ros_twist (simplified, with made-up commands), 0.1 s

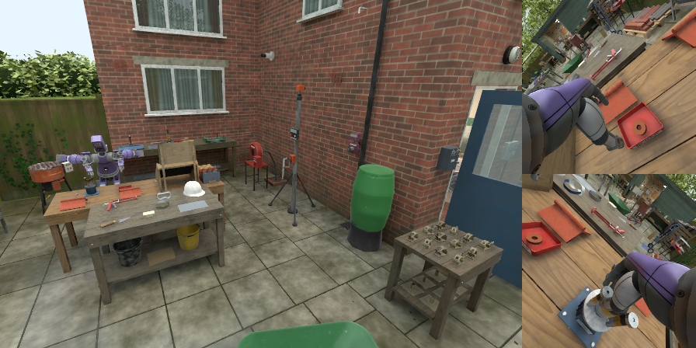R 489 -103 977, 0 0 -100, 95 31 0, 22, tips 16 28 124, 24 64 125, 6 64 125, -10 43 56. L 495 232 1003, 3 9 -100, -100 -1 -3, 49, tips 15 -3 124, 15 -90 125, 6 -44 74, -10 -40 66. Base. Camera 4045 544 2097, -85 40 -34, 42 91 1

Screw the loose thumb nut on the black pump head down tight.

right_twist: {linear: {x: -0.002, y: 0.001, z: 0.005}, angular: {x: 0.02, y: 0.00, z: 1.67}}
right_gripper: {position: 0.027}
right_thumb: {thumb_x: 0.000, thumb_y: -0.011, thumb_z: 0.000}
right_index: {index_x: 0.000, index_y: 0.012, index_z: -0.001}
right_middle: {middle_x: 0.000, middle_y: 0.000, middle_z: 0.000}
right_ring: {ring_x: 0.000, ring_y: 0.000, ring_z: 0.000}
left_twist: {linear: {x: 0.000, y: 0.000, z: 0.000}, angular: {x: 0.00, y: 0.00, z: 0.00}}
left_gripper: {position: 0.049}
left_thumb: {thumb_x: 0.000, thumb_y: 0.000, thumb_z: 0.000}
left_index: {index_x: 0.000, index_y: 0.000, index_z: 0.000}
left_middle: {middle_x: 0.000, middle_y: 0.000, middle_z: 0.000}
left_ring: {ring_x: 0.000, ring_y: 0.000, ring_z: 0.000}
cmd_vel: {linear: {x: 0.000, y: 0.000}, angular: {z: 0.00}}
